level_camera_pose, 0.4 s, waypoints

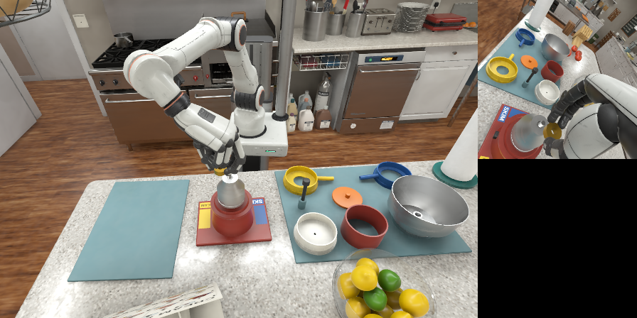R -65 469 535, 0 100 -2, 98 0 -19, 26, tips 22 43 176, 34 89 178, 9 90 177, -14 61 79, -31 59 72. Base. Camera 1653, -2 64 77, 100 3 0
R484617384500600498598500481026t500500500i500500500m500500500r500500500l500500500 B500500500

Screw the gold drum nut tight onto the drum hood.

R490619386501600500600499500011t502516495i498491498m500492497r499500500l501500500
